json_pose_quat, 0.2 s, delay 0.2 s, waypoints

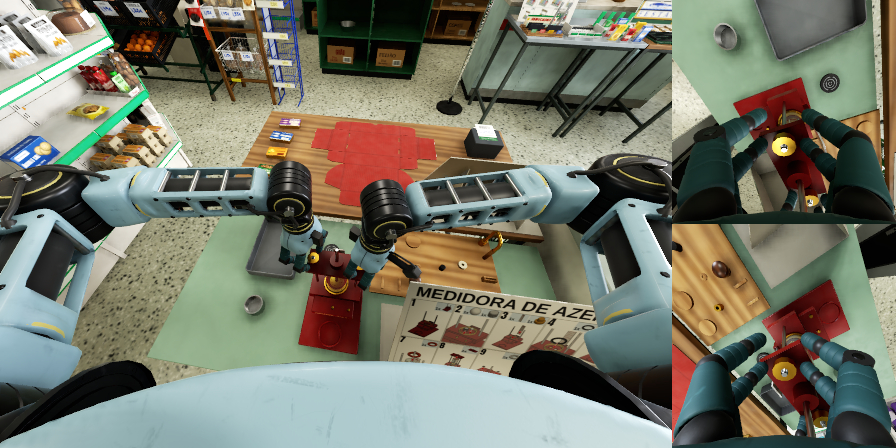R 315 -77 250, 0 0 -100, -76 65 0, 35, tips 18 -26 131, 19 26 131, -19 26 131, -19 -26 131. L 356 63 250, 0 0 -100, 86 -52 0, 35, tips 19 26 131, 19 -25 131, -19 -26 131, -19 26 131. Base. Camera 124 -2 730, 55 -1 -84, -2 -100 0
{"right": {"position": [0.315, -0.077, 0.250], "rotation": [0.002, 0.420, -0.908, 0.000], "gripper": 0.035, "thumb": [0.018, -0.026, 0.131], "index": [0.019, 0.026, 0.131], "middle": [-0.019, 0.026, 0.131], "ring": [-0.019, -0.026, 0.131]}, "left": {"position": [0.356, 0.063, 0.250], "rotation": [0.001, -0.871, -0.491, 0.001], "gripper": 0.035, "thumb": [0.019, 0.026, 0.131], "index": [0.019, -0.025, 0.131], "middle": [-0.019, -0.026, 0.131], "ring": [-0.019, 0.026, 0.131]}, "base": [0.000, 0.000, 0.000]}

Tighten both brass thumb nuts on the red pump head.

{"right": {"position": [0.316, -0.077, 0.250], "rotation": [0.002, 0.461, -0.888, 0.000], "gripper": 0.036, "thumb": [0.019, -0.026, 0.130], "index": [0.019, 0.025, 0.131], "ring": [-0.019, -0.027, 0.131]}, "left": {"position": [0.356, 0.064, 0.250], "rotation": [0.001, -0.849, -0.529, 0.001], "thumb": [0.019, 0.026, 0.130], "middle": [-0.019, -0.027, 0.131], "ring": [-0.019, 0.027, 0.131]}}
